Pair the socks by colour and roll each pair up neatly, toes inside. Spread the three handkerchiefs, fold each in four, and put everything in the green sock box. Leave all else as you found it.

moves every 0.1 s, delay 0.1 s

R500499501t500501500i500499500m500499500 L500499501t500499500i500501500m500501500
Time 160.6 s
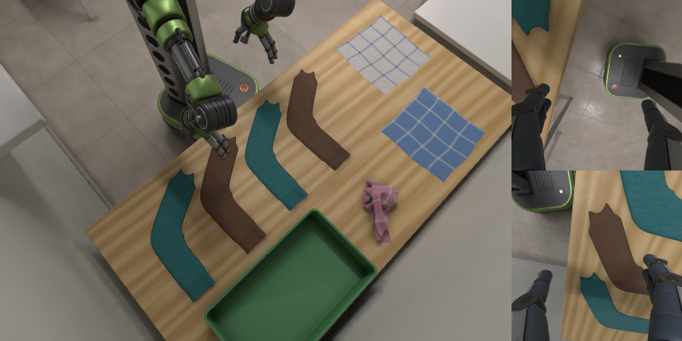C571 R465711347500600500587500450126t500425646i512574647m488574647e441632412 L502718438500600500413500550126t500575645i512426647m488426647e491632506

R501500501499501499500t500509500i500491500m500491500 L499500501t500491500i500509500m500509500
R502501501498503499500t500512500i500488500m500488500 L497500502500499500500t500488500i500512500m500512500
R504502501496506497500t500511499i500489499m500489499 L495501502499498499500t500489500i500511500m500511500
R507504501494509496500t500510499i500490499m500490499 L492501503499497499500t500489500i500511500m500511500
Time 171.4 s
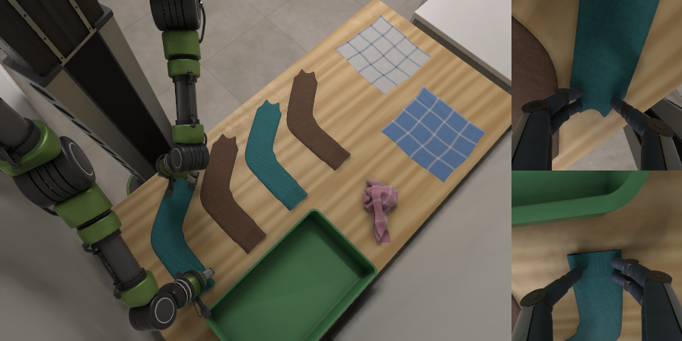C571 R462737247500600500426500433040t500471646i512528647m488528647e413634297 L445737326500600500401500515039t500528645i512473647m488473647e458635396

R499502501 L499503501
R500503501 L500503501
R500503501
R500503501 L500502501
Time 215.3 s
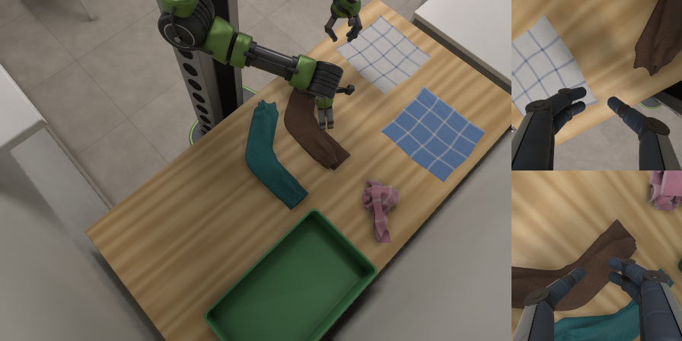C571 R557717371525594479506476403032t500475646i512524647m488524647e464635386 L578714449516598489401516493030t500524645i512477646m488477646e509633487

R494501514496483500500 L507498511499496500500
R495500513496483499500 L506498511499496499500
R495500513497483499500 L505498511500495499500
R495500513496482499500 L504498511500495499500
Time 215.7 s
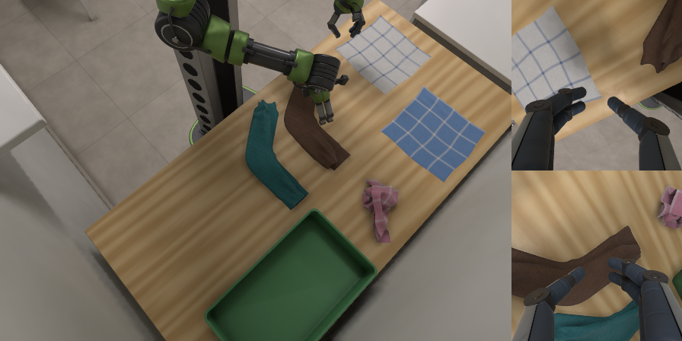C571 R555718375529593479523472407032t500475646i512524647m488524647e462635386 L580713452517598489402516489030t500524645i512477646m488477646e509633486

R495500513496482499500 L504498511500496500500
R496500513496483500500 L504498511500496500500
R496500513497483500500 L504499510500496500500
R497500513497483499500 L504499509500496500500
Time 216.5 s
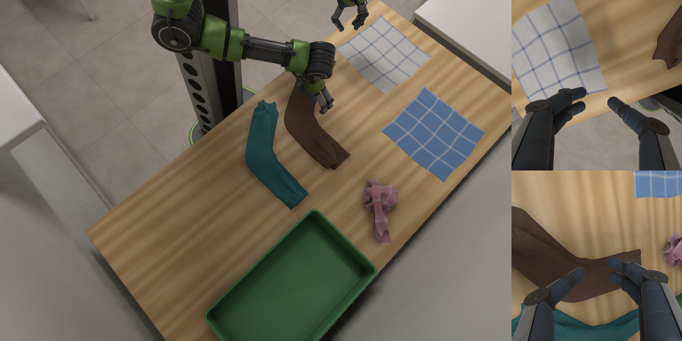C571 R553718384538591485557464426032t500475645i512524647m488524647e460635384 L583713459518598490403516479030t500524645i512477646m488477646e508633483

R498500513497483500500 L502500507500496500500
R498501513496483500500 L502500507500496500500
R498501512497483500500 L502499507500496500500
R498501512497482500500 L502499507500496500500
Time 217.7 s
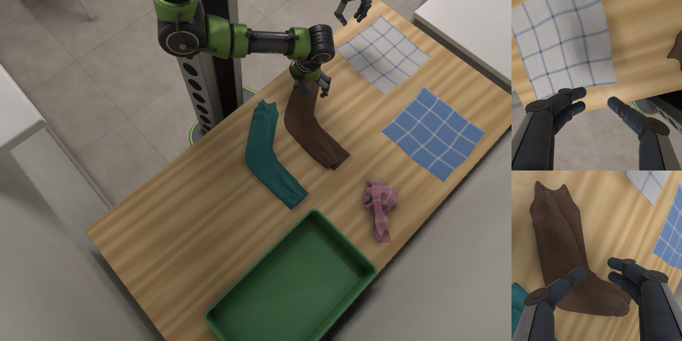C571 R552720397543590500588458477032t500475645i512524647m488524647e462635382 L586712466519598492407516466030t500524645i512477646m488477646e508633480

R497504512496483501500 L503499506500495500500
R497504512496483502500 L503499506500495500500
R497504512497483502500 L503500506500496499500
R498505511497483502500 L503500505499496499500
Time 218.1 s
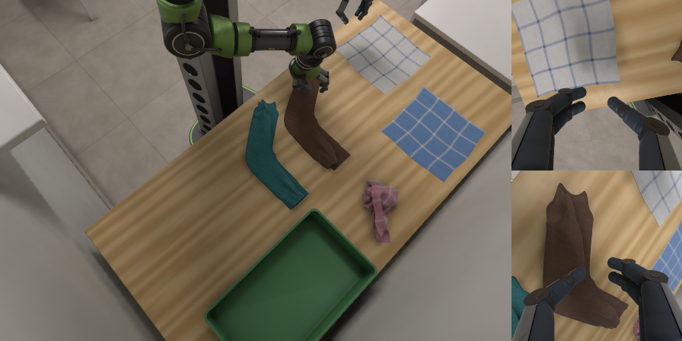C571 R551721402541591505591459497032t500475646i512524647m488524647e464636381 L587712468520598493409515461030t500524645i512477646m488477646e509634479

R498505511497483502500 L503500505499496500500
R498505511496483502500 L503499505499496500500
R498505512496483503500 L504499505499496500500
R497505511496483503500 L504499504499495500500
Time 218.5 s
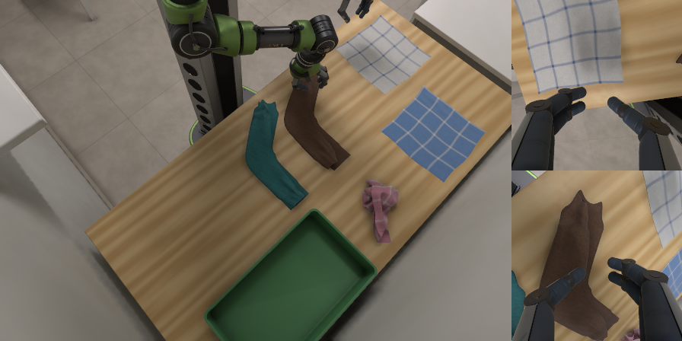C571 R551723405537592509591462518032t500475646i512524647m488524647e468636381 L589712470520598493411515456030t500524645i512477646m488477646e509634478

R498504511496483503500 L504499504499495500500
R497505511496483503500 L503500504499495500500
R498505511496483503500 L503500504499496500500
R498505511496483503500 L503500504499496500500
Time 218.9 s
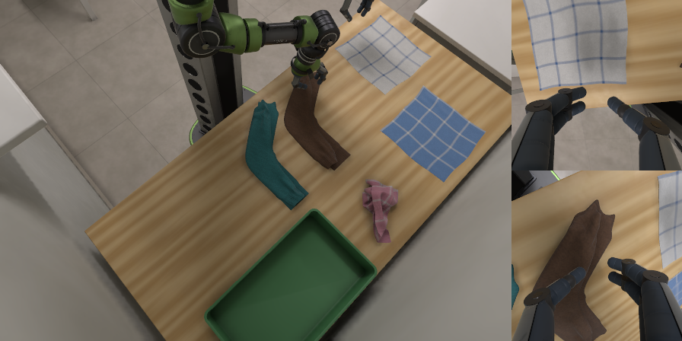C571 R550725410531594512586467540032t500475645i512524647m488524647e472636382 L591712471521598493414515450030t500524645i512477646m488477646e511634477

R499504511496483504500 L503499503499496500500
R499504511496483504500 L503499503499495500500
R500503511496484504500 L503499502499495501500
R499504511496484504500 L503499503499496501500
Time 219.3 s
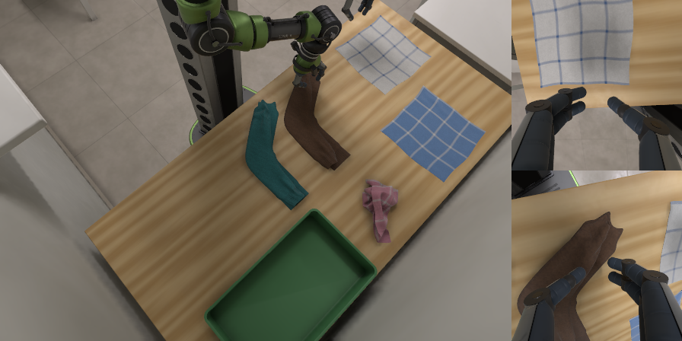C571 R550727413525596513578472556032t500475646i512524647m488524647e476636384 L592712472521597492417514447030t500524645i512477646m488477646e512634477

R499503511496484504500 L503500502499496501500
R499503511495483504500 L503500502499496500500
R499502511495483504500 L504500501499495500500
R500501511495483504500 L503499501499495500500
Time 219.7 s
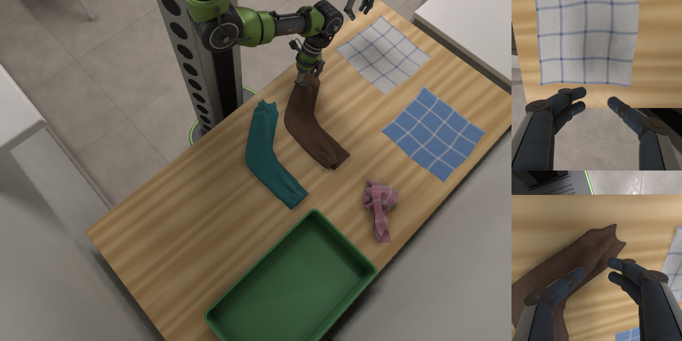C571 R549728417517598512565480573032t500475645i512524647m488524647e482636387 L593712473520598492420512442030t500524645i512477646m488477646e513635476

R500501511495484504500 L503499501499495501500
R500501511495484504500 L503500501499496501500
R500500511495484505500 L503500500498496501500
R501499511494484505500 L503500500498496501500
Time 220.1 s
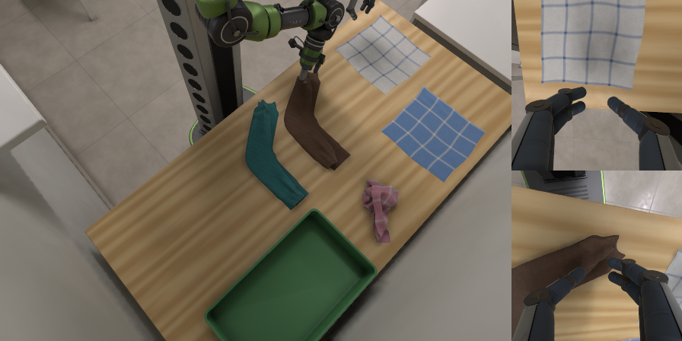C571 R549729421511599509553486584032t500475646i512524647m488524647e485635390 L595712473520598492423511437030t500524645i512477646m488477646e514635476

R501498512494484505500 L503499499498496501500
R501498513494484504500 L503499499499496501500
R501498511495486504500 L502500498499496500500
R501498508496489503500 L501500498499497500500
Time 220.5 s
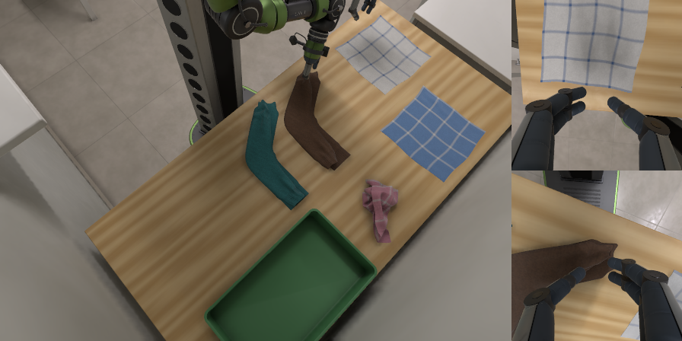C571 R550728424504600504536495593032t500475645i512524647m488524647e491634394 L596712473519598491426508434030t500524645i512477646m488477646e516635476

R500498506497493502500 L500500499499498500500
L500499499
R499499501
R499499500500499500500
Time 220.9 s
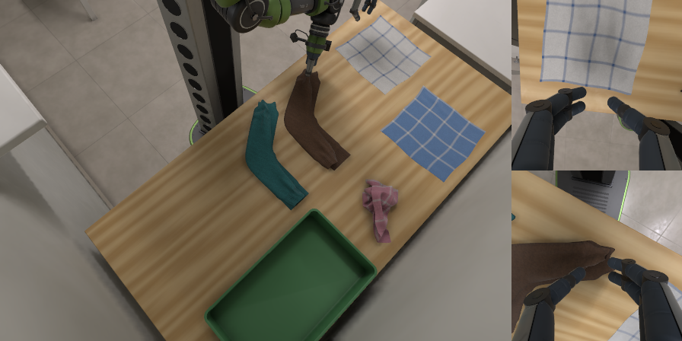C571 R550728427500600500526500597032t500475645i512524647m488524647e493633397 L597713473519598491428508431030t500524645i512477646m488477646e516635476

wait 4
R499500499
L498499500
hold
hold
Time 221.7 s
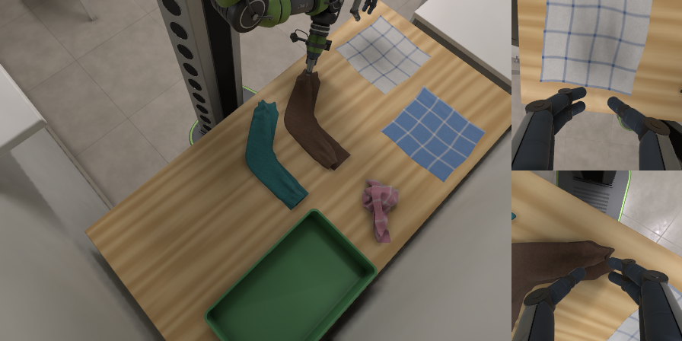C571 R550728427500600500525500597032t500475645i512524647m488524647e493633397 L597713473519598491428508431030t500524645i512477646m488477646e516635476

R499503499
R499506498
R499512497
R498516497
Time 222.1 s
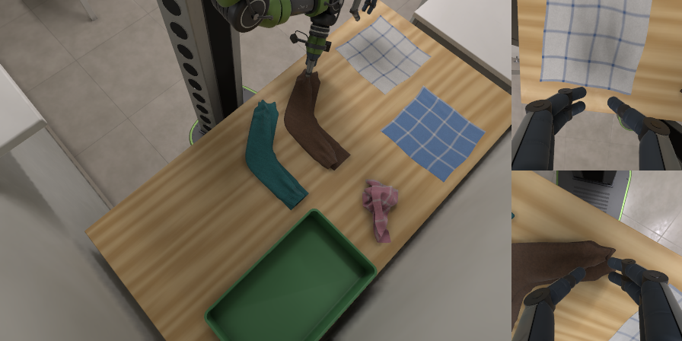C571 R550729426500600500525500597032t500475645i512524647m488524647e494633397 L596712473519598491428508431030t500524645i512477646m488477646e516635476

R498520497
R498520497
R498516497
R498512498
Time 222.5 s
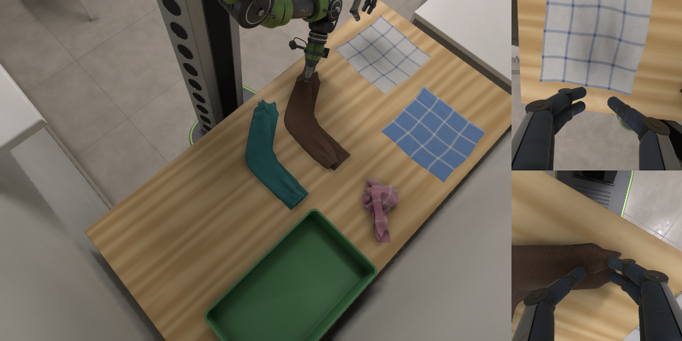C571 R550736425500600500525500597032t500475645i512524647m488524647e496632399 L596712473519598491428508431030t500524645i512477646m488477646e516635476

R498507499
hold
hold
hold
hold
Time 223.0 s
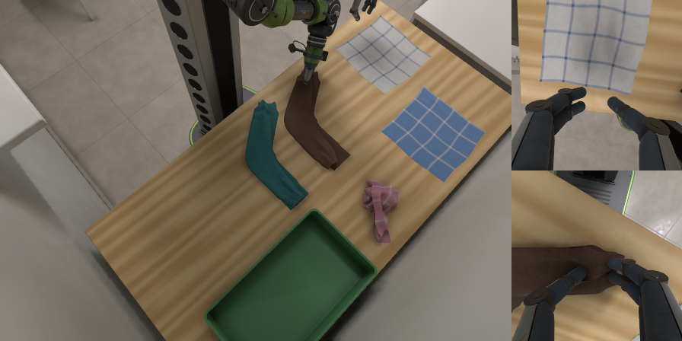C571 R550738425500600500525500597031t500475645i512524647m488524647e498632401 L596712473519598491428508431030t500524645i512477646m488477646e516635476

R499501499t500499500
R499502499
hold
hold
Rt500499501
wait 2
Rt500504500i500495500m500494500
Rt500505500
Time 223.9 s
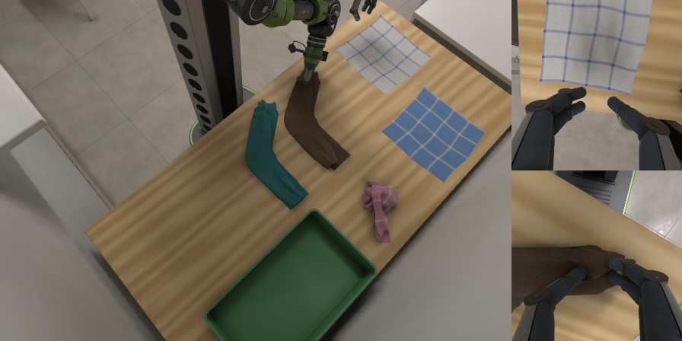C571 R550738425500600500525500597031t500476645i512524647m488524647e499631401 L596712473519598491428508431030t500524645i512477646m488477646e516635476

Ri500495500m500494500
R499502500t500505500i500495500m500494500
Rt500505500i500495500m500494500
Ri500495500m500494500
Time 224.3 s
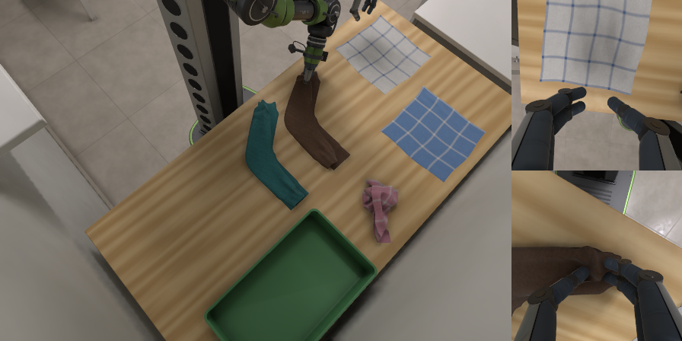C571 R550738425500600499525501597018t500481645i512517647m488515647e499631401 L596712473519598491428508431030t500524645i512477646m488477646e516635476

Rt500504500i500495500m500494500
Rt500504500i500495500m500494500
Rt500504501i500495500m500494500
Rt500499500i500494500m500493499
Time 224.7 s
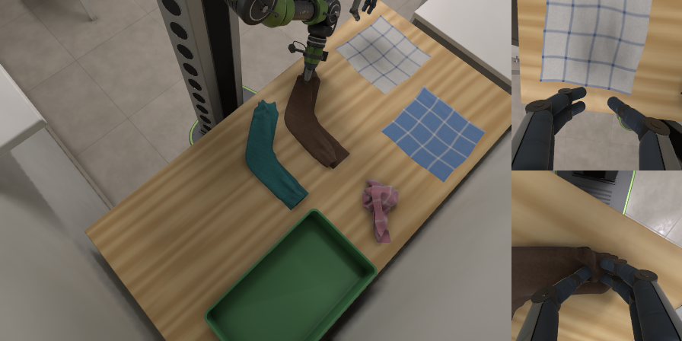C571 R550738425500600499525501597010t500484645i512513647m488510647e499631401 L596712473519598491428508431030t500524645i512477646m488477646e516635476

Rt500499500i500494500m500493499
Ri500494500m500493499
R498501499i500494499m500494499
R498501499i500494499
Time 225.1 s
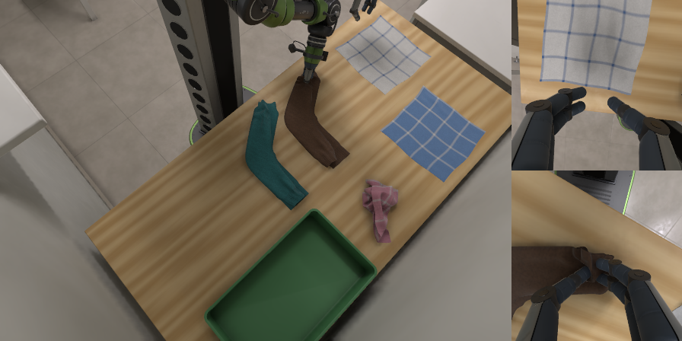C571 R550738425500600500525500597005t500483645i512506647m488504647e499631401 L596712473519598491428508431030t500524645i512477646m488477646e516635476

Ri500494500
R498502499t500509497i500494497m500492496 L499499499
Rt500518492i500488493m500485492
Rt500525487i500483489m500479488
